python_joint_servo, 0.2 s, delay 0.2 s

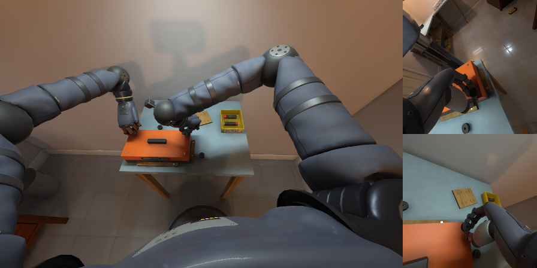R joints 95 13 -109 106 69 -97 142, 477 -45 82, -5 6 -100, 67 -74 -8, 13, tips 11 32 123, 24 64 125, 6 57 123, -10 43 56, -22 42 51. L joints 90 23 -106 63 114 -103 -149, 544 189 83, 8 -1 -100, 99 -12 8, 14, tips 18 -29 124, 23 -66 127, 5 -51 123, -10 -43 56, -22 -42 50. Torso joints 704. Base. Head -14 55. Camera 120 -21 564, 56 -14 -82, -24 -97 0
right.servo_j([1.656, 0.225, -1.910, 1.842, 1.207, -1.690, 2.474])
right.gripper.move(0.013)
right.move_thumb(0.011, 0.032, 0.123)
right.move_index(0.024, 0.064, 0.125)
right.move_middle(0.006, 0.057, 0.123)
right.move_ring(-0.010, 0.043, 0.056)
right.move_little(-0.022, 0.042, 0.051)
left.servo_j([1.571, 0.407, -1.848, 1.091, 1.996, -1.806, -2.598])
left.gripper.move(0.014)
left.move_thumb(0.018, -0.029, 0.124)
left.move_index(0.023, -0.066, 0.127)
left.move_middle(0.005, -0.051, 0.123)
left.move_ring(-0.010, -0.043, 0.056)
left.move_little(-0.022, -0.042, 0.050)
torso.move(0.704)
base.move(0.000, 0.000, 0.000)
head.move(-0.243, 0.959)

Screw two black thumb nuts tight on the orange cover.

right.servo_j([1.657, 0.220, -1.906, 1.833, 1.208, -1.687, 2.468])
right.gripper.move(0.000)
right.move_thumb(0.024, 0.050, 0.117)
right.move_index(0.022, 0.051, 0.120)
right.move_middle(0.006, 0.054, 0.122)
right.move_ring(-0.010, 0.044, 0.056)
left.servo_j([1.548, 0.541, -1.797, 1.119, 2.165, -1.610, -2.059])
left.gripper.move(0.038)
left.move_thumb(0.016, -0.022, 0.124)
left.move_index(0.023, -0.075, 0.125)
left.move_middle(0.006, -0.076, 0.125)
left.move_ring(-0.010, -0.041, 0.062)
left.move_little(-0.021, -0.040, 0.055)
base.move(0.000, 0.000, 0.001)
